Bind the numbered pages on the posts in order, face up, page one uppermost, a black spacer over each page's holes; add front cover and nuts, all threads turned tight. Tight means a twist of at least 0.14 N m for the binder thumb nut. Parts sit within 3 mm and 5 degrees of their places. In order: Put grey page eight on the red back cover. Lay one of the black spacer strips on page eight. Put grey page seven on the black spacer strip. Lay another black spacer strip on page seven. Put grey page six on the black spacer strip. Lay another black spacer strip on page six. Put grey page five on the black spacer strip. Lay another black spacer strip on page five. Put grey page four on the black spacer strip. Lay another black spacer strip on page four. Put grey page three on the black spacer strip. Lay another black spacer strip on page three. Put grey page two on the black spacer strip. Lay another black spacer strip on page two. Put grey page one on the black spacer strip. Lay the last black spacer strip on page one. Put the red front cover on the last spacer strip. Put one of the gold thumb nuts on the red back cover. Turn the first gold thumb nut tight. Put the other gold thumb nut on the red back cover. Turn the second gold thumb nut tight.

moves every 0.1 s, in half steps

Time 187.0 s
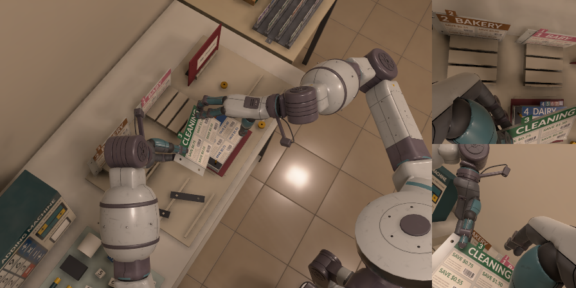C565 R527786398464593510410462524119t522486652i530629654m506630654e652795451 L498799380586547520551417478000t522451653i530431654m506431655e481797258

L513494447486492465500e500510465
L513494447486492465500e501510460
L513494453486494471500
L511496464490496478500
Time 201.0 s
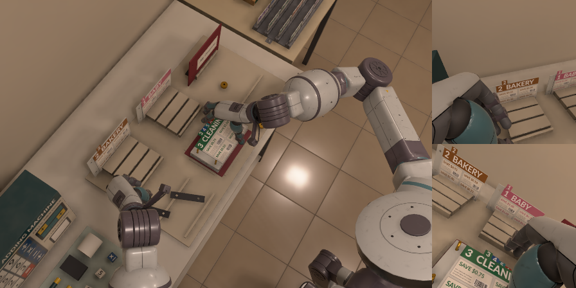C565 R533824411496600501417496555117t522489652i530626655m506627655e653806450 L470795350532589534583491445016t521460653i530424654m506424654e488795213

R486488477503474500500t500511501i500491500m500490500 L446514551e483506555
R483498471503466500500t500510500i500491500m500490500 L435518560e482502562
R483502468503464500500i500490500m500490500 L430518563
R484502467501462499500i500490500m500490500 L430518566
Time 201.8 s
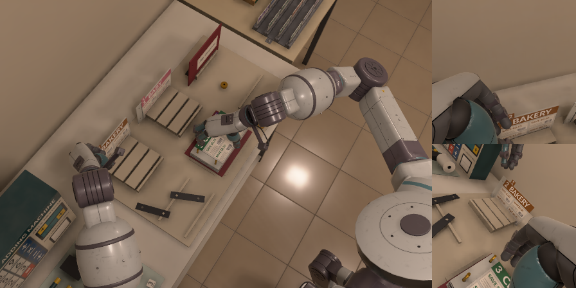C565 R526822399496600503401495511090t522491653i530602655m506602655e648805449 L444801374533588533583490445016t521460653i530424654m506424654e482798242

R483502465500462500500i500489500m500489500 L454526542
R483502465501462501500i500489500m500489500 L473528524
R484500467503464500500i500489500m500489500 L489518509
R484500467501464499500i500489500m500490500
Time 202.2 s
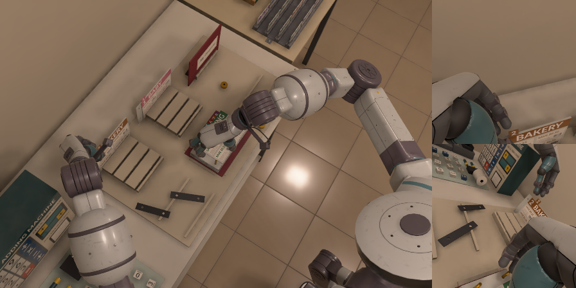C565 R522823392495600504402496483077t522490653i530588655m506588655e643807448 L436806382533589533583490445016t521460653i530424654m506424654e481799250

R483500465501462499500i500495500m500495500e473500494
R483502465501462499500i500495500m500494500e467498492
R483502468503464500500t500505501i500498499m500499499e466500490
R483502468503464500500t500503501i500499500m500499500 Le500492494
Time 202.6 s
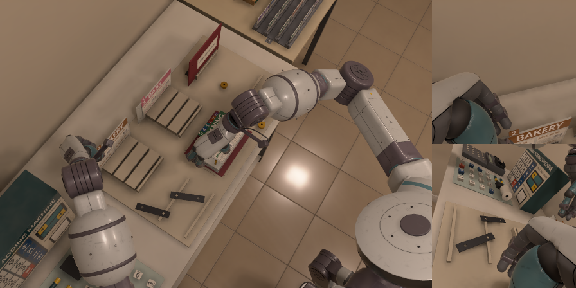C565 R518823384495600505411498454067t522491653i530578654m506579654e636807446 L436807382532589534583491445016t521460653i530424654m506424654e481800249

R484500467501464499500t500505500i500499500m500498500
R484500467501462499500t500507499m500498500
R483502465503462500500t500509499
R481502467503464500500t499510500
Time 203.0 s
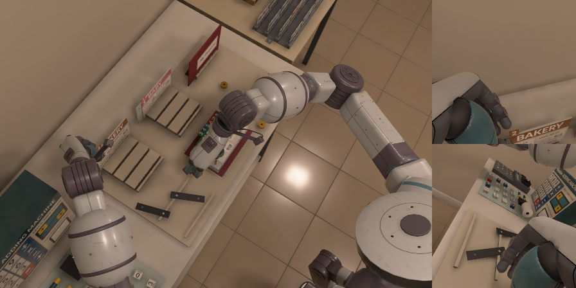C565 R515824377494600506428499431057t522500653i530577654m506577654e628808443 L436806382532589534583491445016t521460653i530424654m506424654e481799249

R481502467501464499500t499510500
R484500467501464499500t500511500
R484502467503464500500t500511500
R483502468504462498500t500511500e451492477
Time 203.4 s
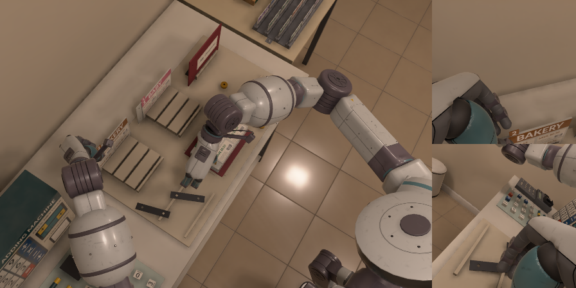C565 R511824371493600505446501416045t521512653i530577654m506577654e618809438 L436806382532589534583491445016t521460653i530424654m506424654e481799249

R481502467504462498500t500511500e448488474
R483500465503464500500t500511500
R484502467501464499500t500511500
R486506471501466499500t500511500
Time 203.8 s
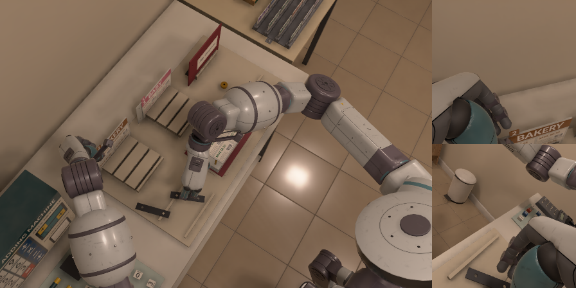C565 R507824363492600506475503403030t522527653i530577654m506577654e607808433 L436806382532589534583491445016t521460653i530424654m506424654e481799249

R488516478503474500500t500511500
R492524485503484500500t500506500
R497518492501492499500t500502500
R500508497t500504499i500497500m500498500
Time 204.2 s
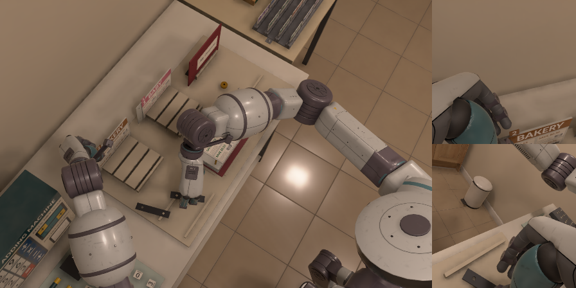C565 R505828359492599506489505401021t522536653i530577654m506577654e602809429 L436807382532589534583491445016t521460653i530424654m506424654e481799249

Rt500502500i500499500m500500501
Rt500503500i500499500m500499500
R500502500t499500500i500502500m500501500 L499502501
R499518501i500501500 L494512503
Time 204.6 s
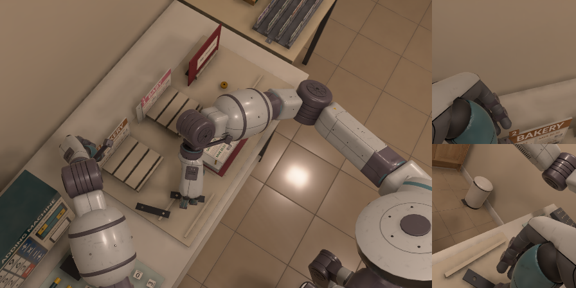C565 R505828359492599506489505401017t521539653i530577654m506577655e602809429 L436807382532589534583491445016t521460653i530424654m506424654e481799249

R499534501500502500500i500501500 L492526506499500501500
R500540500e510518504 L493538507
R500538500e509514502 L499542504
R500534500 L500540500
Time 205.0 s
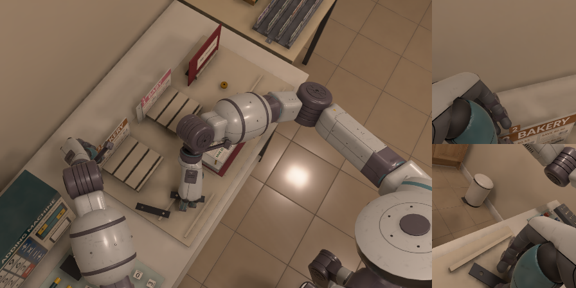C565 R505837359492600506488505401018t521539653i530577654m506577655e603813429 L435815384531589533583491445016t521460653i530424654m506424654e481802249

R501528499 L500536497
R501518499 L499524499
L500508500
hold
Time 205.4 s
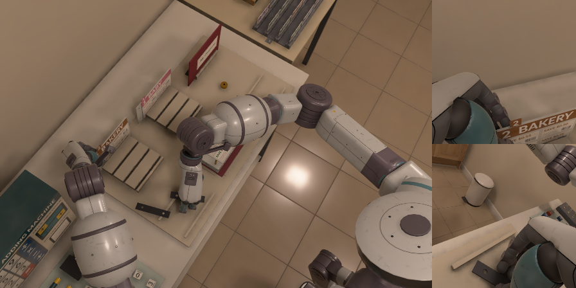C565 R505840359492600506488505401018t521538653i530577654m506577655e604815429 L434819383531589533583491445016t521460653i530424654m506424654e482804248

hold
Rt500501500i500499500m500498500 Lt500498500m500501500
Rt500505500i500496500m500495500 Lt500495500i500503500m500505500
Rm500495500 Lt500495500
Rt500499500i500495500m500499500 Lt500495500i500504500m500505500
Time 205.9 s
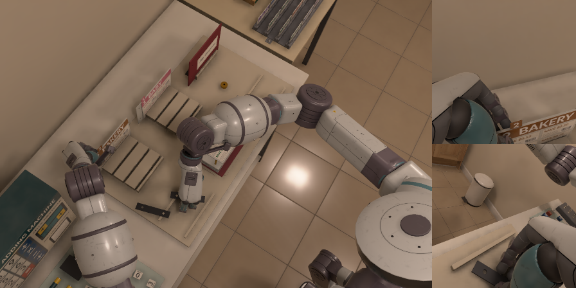C565 R505840359492600506488505401014t521540654i530575655m506575655e604815429 L435819383531589533583491445008t521456653i530427654m506428654e482804248

Rt500501500i500499500m500499499 Lt500495500i500504500m500505500
Rt501506499i500497499m500497499 Lt500495500i500504500m500505500
Rt501508498 Lt500500499i500504500m499500500
Ri500496499m500497499 Lt500500499i500504500m500499499
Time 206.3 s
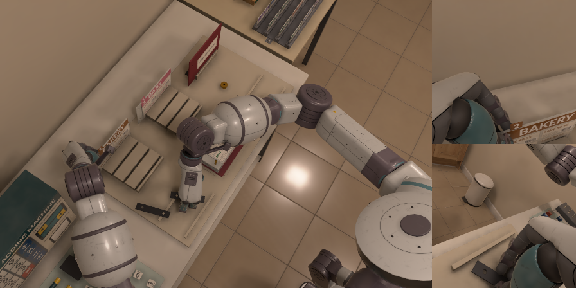C565 R505839359492599506488505401012t521542653i530574655m506574655e604815429 L435819383531589533583491445003t521454653i530431655m505430655e482804248

Li500504500
Lt501496499i500500499m500502499
Ri500497499m500497499 Lt501491498i500502498m500504499
Lt501487497i499505498m500505499
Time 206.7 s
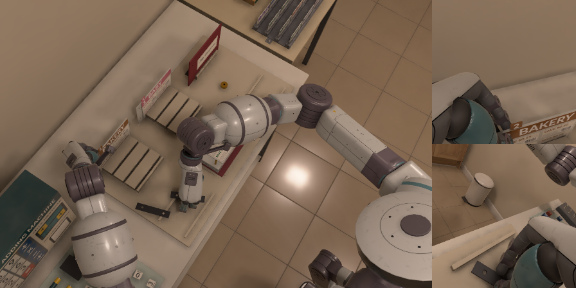C565 R505839359492599506488505401008t522545652i530573655m506574654e604815429 L435819383531589533583491445002t521453653i530432654m506431654e482804248

Lt501488497i499507498
hold
Lm501505498
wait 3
L499498501
L499482501
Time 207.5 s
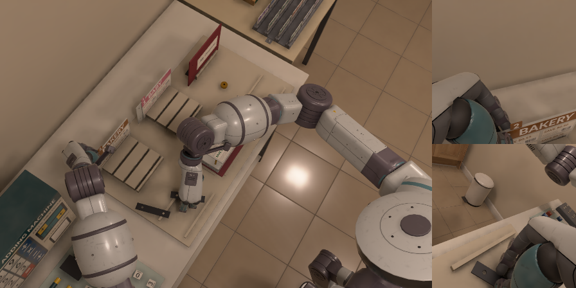C565 R505839359492599506488505401006t522546652i530572654m506573654e604815429 L435818383531589533583491445000t521452653i529432654m506431655e482804248

L501464499
R500502503 L511446485497498492500
R500496503 L520438472493494481500
R500480503 L528452460489492474500
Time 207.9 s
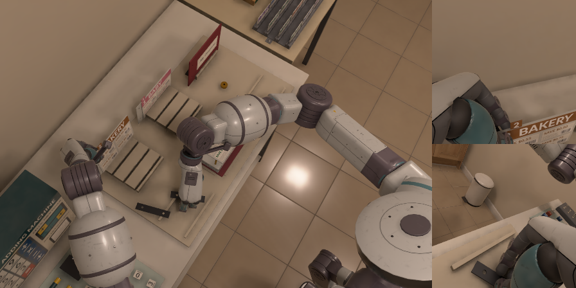C565 R505839359492599506488505401004t522547652i530571654m506572654e604815429 L437808380536587532584485447000t521452653i529432654m506432654e481800249

R502462507500502500500t500501500 L534474453486492468500e498472487
R513452533497514497500t500502500i500499500m500499500 L537486447484494467500
R527452562496528496500t500503499i500498499 L537486447484494467500
R535460583494534495500t499497502i500500501m500498501e569480546 L540488450486492465500
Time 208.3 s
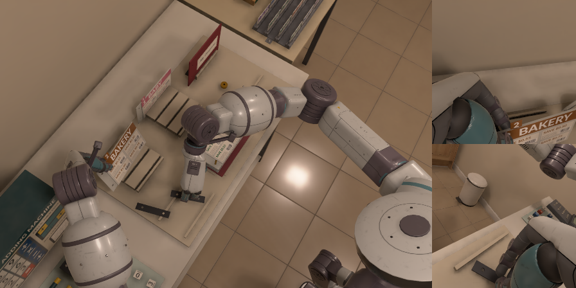C565 R508830366494600505478504403001t522549651i530570653m506571654e608811433 L445804369554580526580461455000t521452653i529432654m506432654e481796246

R538468589494536495500t499499502i500499501m500496501 L540488450484492464500
R538470589494538495500i500498501m500496500 L537490447483494465500
R535474583494536495500t500504500i500495500m500495499 L537490447484494467500
R526490564496528496500t500503500i500497500m500499500 L536490449486492468500
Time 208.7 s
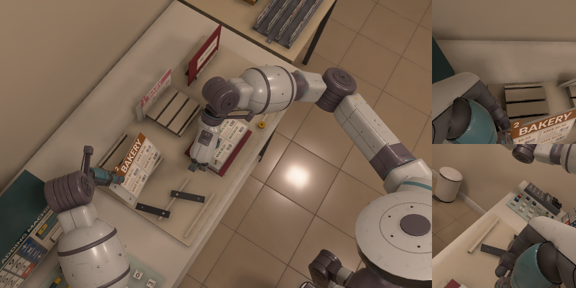C565 R517824385499600501453501412000t521548653i530568655m506566654e624808442 L454800358571567522570438465000t521452653i529432654m506432654e481795242

R511500529t501505499i500497499m500498500 L521494468490496478500
Rt501509497i500495498m500497499
R497502500t501512496i500493497m500495498
Rt501505498i500497498m500498499
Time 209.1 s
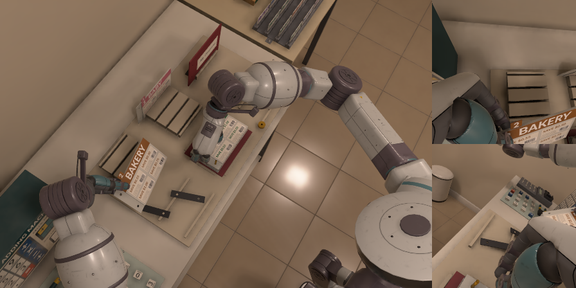C565 R518823388499600501448500415000t521552652i530566654m506564654e628809443 L457799354576561521565430469000t521452653i529432654m506432654e482795240

Rt500501500i500499500m500501501
L503500500
Rm500501500
Rm500500499
